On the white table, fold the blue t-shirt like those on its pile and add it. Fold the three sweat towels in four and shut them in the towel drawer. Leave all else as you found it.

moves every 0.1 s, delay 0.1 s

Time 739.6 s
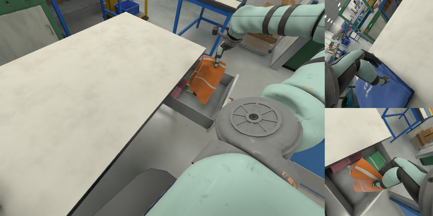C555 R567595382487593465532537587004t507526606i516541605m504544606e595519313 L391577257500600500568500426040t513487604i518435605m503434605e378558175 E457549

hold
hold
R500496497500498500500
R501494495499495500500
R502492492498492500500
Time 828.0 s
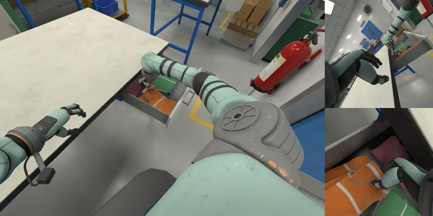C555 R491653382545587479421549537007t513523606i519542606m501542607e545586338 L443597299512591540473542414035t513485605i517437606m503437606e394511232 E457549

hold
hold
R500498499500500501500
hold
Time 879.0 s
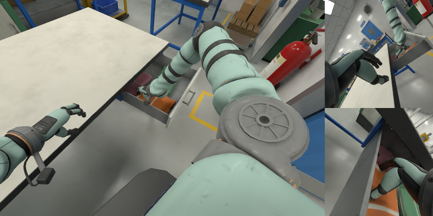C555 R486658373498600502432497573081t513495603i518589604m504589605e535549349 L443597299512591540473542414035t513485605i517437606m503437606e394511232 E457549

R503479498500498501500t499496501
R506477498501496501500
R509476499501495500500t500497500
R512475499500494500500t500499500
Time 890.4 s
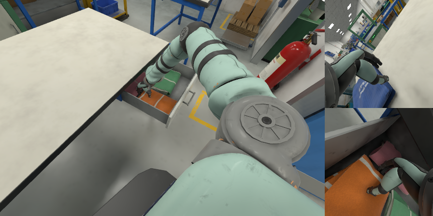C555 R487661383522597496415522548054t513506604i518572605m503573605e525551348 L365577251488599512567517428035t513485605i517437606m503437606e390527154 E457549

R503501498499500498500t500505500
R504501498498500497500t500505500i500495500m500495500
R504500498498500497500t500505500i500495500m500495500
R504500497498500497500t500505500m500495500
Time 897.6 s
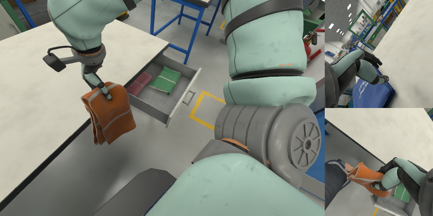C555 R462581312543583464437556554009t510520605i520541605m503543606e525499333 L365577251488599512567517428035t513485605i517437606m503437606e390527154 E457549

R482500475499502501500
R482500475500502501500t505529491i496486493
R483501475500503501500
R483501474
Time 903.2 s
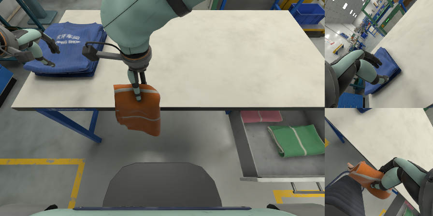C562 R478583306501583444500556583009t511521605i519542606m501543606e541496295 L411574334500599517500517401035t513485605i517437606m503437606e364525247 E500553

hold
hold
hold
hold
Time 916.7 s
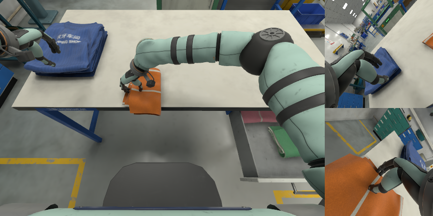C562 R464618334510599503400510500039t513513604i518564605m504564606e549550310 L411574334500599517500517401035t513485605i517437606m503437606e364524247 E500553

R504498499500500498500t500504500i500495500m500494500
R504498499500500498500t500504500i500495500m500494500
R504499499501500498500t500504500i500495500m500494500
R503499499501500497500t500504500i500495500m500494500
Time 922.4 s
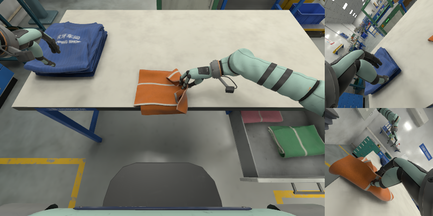C562 R516612334452588500412452500004t513526606i521541605m502543607e605571284 L411574334500599517500517401035t513485605i517437606m503437606e364524247 E500553

R507510499500500506500e496524489
R505506499500500504500e496515493
R502502499
hold
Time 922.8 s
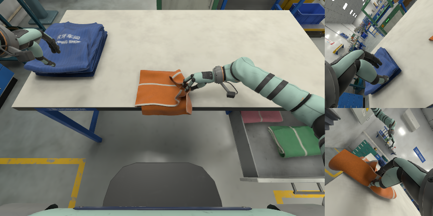C562 R519616334445584500416445500004t513526606i521541605m502543607e604580279 L411574334500599517500517401035t513485605i517437606m503437606e364525247 E500553

hold
hold
hold
hold
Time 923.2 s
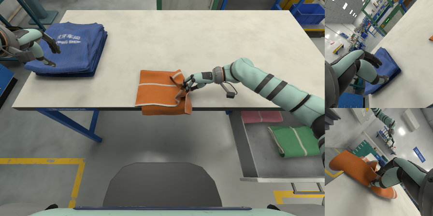C562 R519617334445584500416445500004t513526606i521541605m502543607e604580279 L411574334500599517500517401035t513485605i517437606m503437606e364525247 E500553

hold
hold
hold
hold
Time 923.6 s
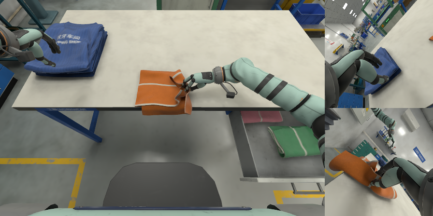C562 R519617334445584500416445500004t513526606i521541605m502543607e604580279 L411574334500599517500517401035t513485605i517437606m503437606e364525247 E500553

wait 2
R501499499
R504500498500500502500
R507502498500501503500e500510492
R508503498500502503500e499513490
R508503498500502504500e499513490
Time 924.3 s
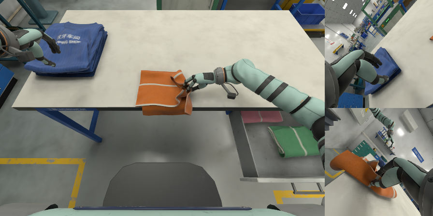C562 R520617334443582500418443501004t513526606i521541605m502543607e604582277 L411574334500599517500517401035t513485605i517437606m503437606e364525247 E500553

R508503498501501504500e499512491
R508503498501501503500e499511492
R505502498500501502500
hold
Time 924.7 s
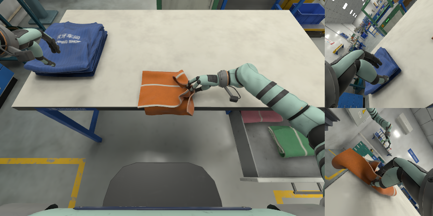C562 R524618333439579502421439502004t512526606i521541605m502544607e605587272 L411574334500599517500517401035t513485605i517437606m503437606e364524247 E500553

hold
hold
R503500499t502525492
R504500499t501515495i497496498m501499497e498504498
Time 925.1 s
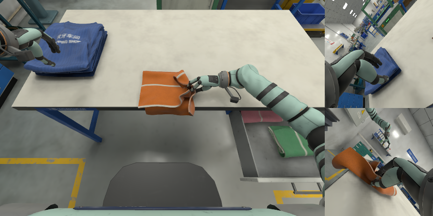C562 R524618333438579502421438503005t512526606i521541605m502544607e605588272 L411574334500599517500517401035t513485605i517437606m503437606e364524247 E500553

R502499499t500497499i498513502m501513500e496506498
Rt500483499i499527501m501525499e496505499
R500497499t501480499i498523499m501523499
Ri498521497m501515498
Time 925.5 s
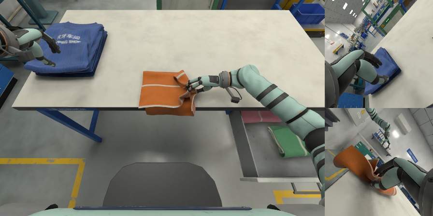C562 R524618333438579502421438503028t512519605i520558607m503560607e604589271 L411574334500599517500517401035t513485605i517437606m503437606e363525247 E500553

R502497499500500498500i498509498m500507499
R504497499500500496500t500492499i499504499
R506497499500500495500t500493499m500501500
R506497499500500495500t500494500
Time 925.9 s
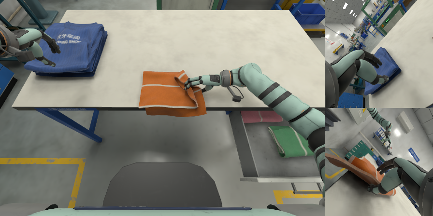C562 R526617333442581502419442503050t513508604i518571605m503571605e605588271 L411574334500599517500517401035t513485605i517437606m503437606e364525247 E500553

R506496498500500495500t500496500i500499501
R506496498500500495500t500499501
R505497498500500495500t500503500
R505497499500500495500
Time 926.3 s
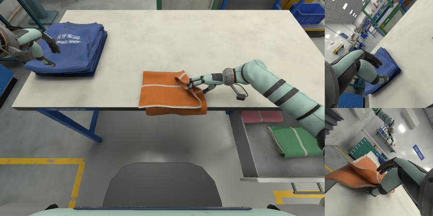C562 R528617333448586502414448503054t513504604i518571606m503571605e607584272 L411574334500599517500517401035t513485605i517437606m503437606e364525247 E500553

R506497499500500495500t500503500
R506497498500500495500
R506497498500500495500
R507498499500499494500
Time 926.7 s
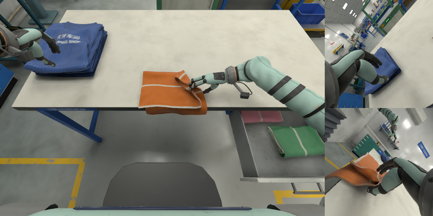C562 R531616333455589502411455503051t513507604i518570606m503571605e609580272 L411574334500599517500517401035t513485605i517437606m503437606e364525247 E500553

R507498499499499494500
R507499498499500495500
R505499498
hold
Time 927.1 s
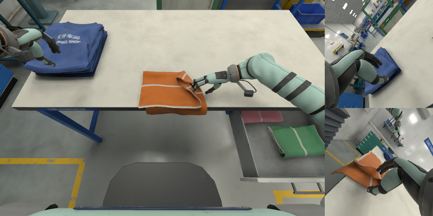C562 R534616332462593501407462503051t513508604i518570606m503571605e611577273 L411574334500599517500517401035t513485605i517437606m503437606e364525247 E500553

hold
hold
hold
hold
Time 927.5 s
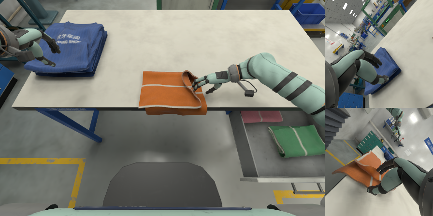C562 R534616332462593501407462503050t513508604i518570606m503571605e611576273 L411574334500599517500517401035t513485605i517437606m503437606e364525247 E500553

R499499500
R498499500
hold
hold
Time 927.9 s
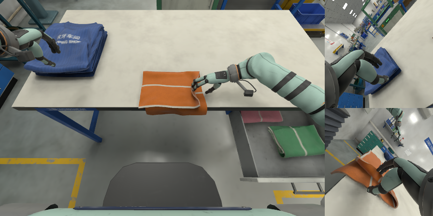C562 R534616333462593501407462503050t513508604i518570606m503571605e611577273 L411574334500599517500517401035t513485605i517437606m503437606e364525247 E500553

hold
R504491499501501500500
R507483500501503500500
R509476500500504500500
R510471501499505500500
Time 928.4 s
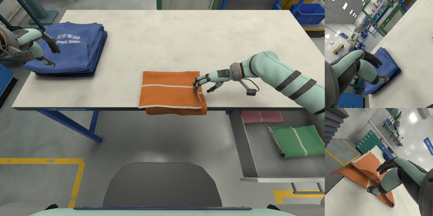C562 R535613333463593503407463505050t513508604i518570606m503571605e612575272 L411574334500599517500517401035t513485605i517437606m503437606e364524247 E500553

R508470502499509499500
R505470504499513498500
R502471505499514497500e509473498
R501472505499514497500
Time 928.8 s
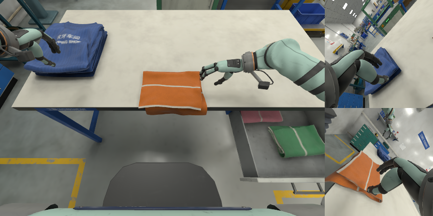C562 R539600334465593506408465518050t513508604i518570606m503571605e617566270 L411574334500599517500517401035t513485605i517437606m503437606e363525247 E500553

R501473506499515497500
R501474507498515497500
R501477509498515497500
R500479510499515497500
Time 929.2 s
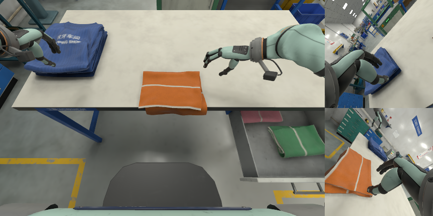C562 R540589338472595511413470539050t513508604i518570606m503571605e620553270 L411574334500599517500517401035t513485605i517437606m503437606e363525247 E500553

R500482509500513497500
R500485509500512498500
R500490507499510498500
R500494505499507499500
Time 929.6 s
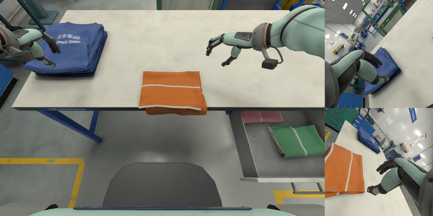C562 R540582343479597515422474557050t513508604i518570606m503571605e619546272 L411574334500599517500517401035t513485605i517437606m503437606e364525247 E500553

hold
hold
hold
R500498499
B499499500
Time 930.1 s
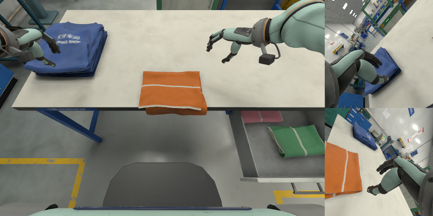C562 R540580344481597516426475562050t513508604i518570606m503571605e619545273 L411574334500599517500517401035t513485605i517437606m503437606e363525247 E500553

B492494500
B481484501
R504497495501500500500 B472477501
B470475501
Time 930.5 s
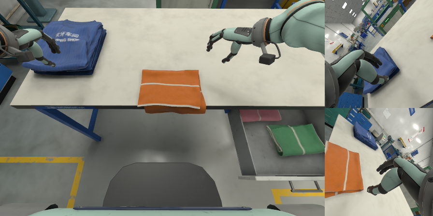C563 R540581343482597515425476562050t513508604i518570606m503571605e621544270 L412575333501599516500516401035t513485605i517437606m503437606e366524244 E500553

B475479501
B486488501
hold
hold
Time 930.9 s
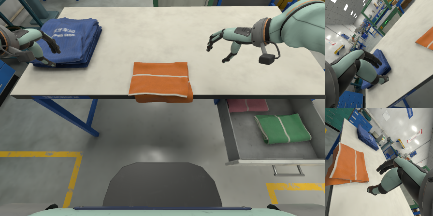C562 R539580346480597517426474562050t513508604i518570606m503571605e616545276 L411573335499598518500518402035t513485605i517437606m503437606e361525250 E500553

hold
hold
hold
hold
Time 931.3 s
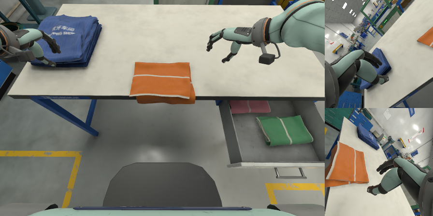C563 R540580344482597516426476562050t513508604i518570606m503571605e620544272 L411575334500599517500517401035t513485605i517437606m503437606e364524246 E500553

hold
hold
hold
hold
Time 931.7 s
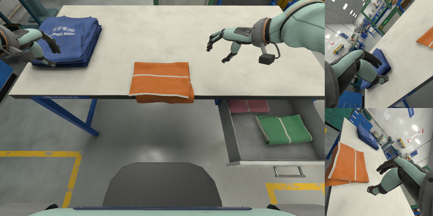C562 R540580345481597516426475562050t513508604i518570606m503571605e619545273 L411574334500599517500517401035t513485605i517437606m503437606e363525247 E500553

R500499497500500500500
R496505495497501498500
R491513492494502495500e493512511
R486519491492505492500e489520516
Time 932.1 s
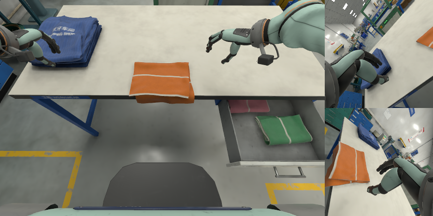C562 R539582344483597514426478563050t513508604i518570606m503571605e618545274 L411574334500599517500517401035t513485605i517437606m503437606e363525247 E500553

R483522491492509490500e485523520
R482520492494514489500e480526523
R482515496499519490500e476529523
R482506502505524493500e473530522
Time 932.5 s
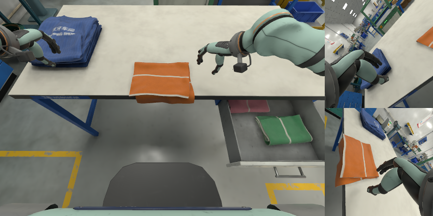C562 R533591340498600504433496574050t513508604i518570606m504571605e612555282 L411574334500599517500517401035t513485605i517437606m503437606e364525247 E500553

R482496506510527497500e470530521
R483487508514528502500e469529518
R485480509517527507500e470526514
R489477507518524509500e473522510
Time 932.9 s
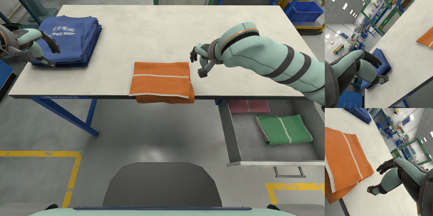C562 R525591343505599516467487593050t513508604i518570606m504571605e600567290 L411574334500599517500517401035t513485605i517437606m503437606e364524247 E500553

R492478503515519509500e478517507
R495484501511513507500
R498491500506506503500
R500497499502502501500
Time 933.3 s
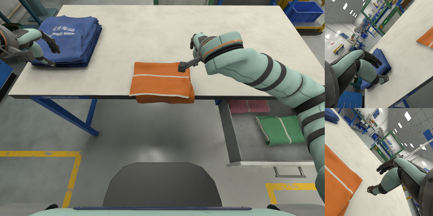C562 R521582346500593536498464593050t513508604i518570606m504571605e590575294 L411574334500599517500517401035t513485605i517437606m503437606e364524247 E500553

hold
R501499499
hold
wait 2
R502498498
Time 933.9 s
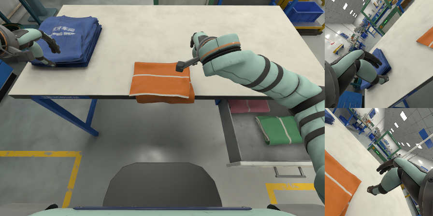C562 R521582346500593537500463593050t513508604i518570606m504571605e590575294 L411574334500599517500517401035t513485605i517437606m503437606e364525247 E500553

hold
hold
hold
R501504496502500500500 L506503500502500500500t500504500i500495500m500496500
R502510493504500500500 L513509501505500500500t500508500i500492500m500492500
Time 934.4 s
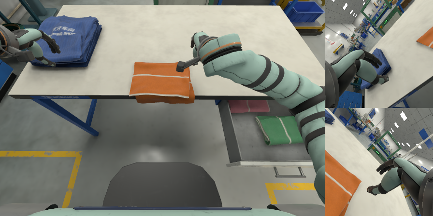C562 R521582346500593537500463593050t513508604i518570606m504571605e590575294 L411574334500599517500517401035t513485605i517437606m503437606e364524247 E500553

R504515490507500500500 L519514502507500500500t500507500
R505519487509500500500 L524518502509500500500
R504521485510500500500 L529521500511500500500
R504523483511500500500 L532522499512501500500
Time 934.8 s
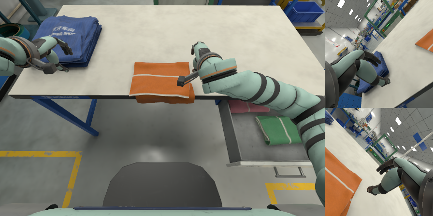C562 R522589342500589546500454589050t513508604i518570606m504571605e593581288 L419581336500596527500527404049t513491605i517430606m503430606e363531253 E500553

R504522483511500500500 L533522498512501500500
R503520483510500500500e508509485 L533521497512500500500
R502517484509500500500 L533520493512500500500
R502515484509500500500 L534519488512500500500
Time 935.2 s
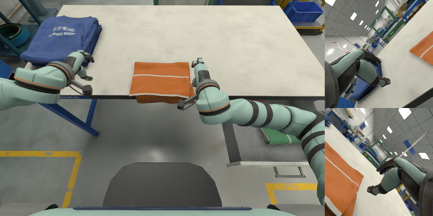C562 R524599335500579562500438579050t513508604i518570606m504571605e598588279 L435592336500589546500546411050t513492605i517430606m503429606e367555267 E500553

R502513484509500500500 L534518484512500500500e520552516
R502512485508500500500 L534517480512500500500
R502512485508500500500 L533517478511500500500
R501512484509500500500 L531517478511500500500
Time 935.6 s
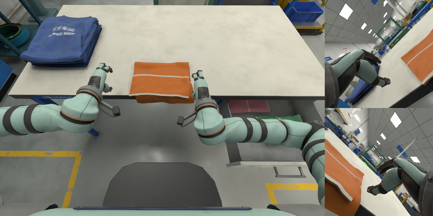C562 R524605329500571570500430571050t513508604i518570606m504571605e599591275 L448599330500580559500559420050t513492605i517430606m503429606e374572271 E500553

R501514484509500500500e500507491 L530519479512500500500e527541498
R500515484508500500500 L528521480512500500500e527534498
R500516483508500500500 L526522482513500501500
R500517483509500500500 L524523484514501501500
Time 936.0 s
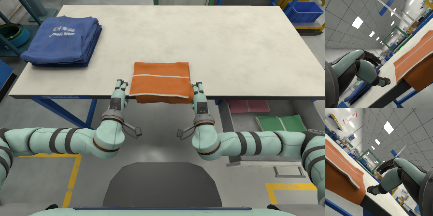C562 R524611323500561579500421561050t513508604i518570606m504571605e599595270 L461608322500569573501573431050t513492605i517430606m503429606e386592270 E500553

R500517484509500500500 L521522485514501500500
R500515485508500500500 L517521487512500499500
R500512488506500500500 L513516490509501500500
R500508491504500500500 L509511493506501500500e510507499
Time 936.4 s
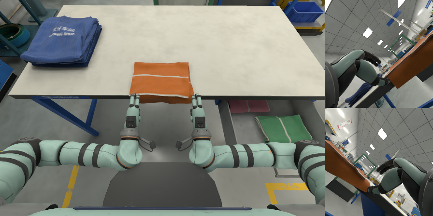C562 R524618316500550587500413550050t513508604i518570606m504571605e597601264 L471618316500552585500585448050t513492605i517430606m503429606e397604266 E500553

R500504495 L504505496503500500500e506503501
L501501499501500500500
hold
hold
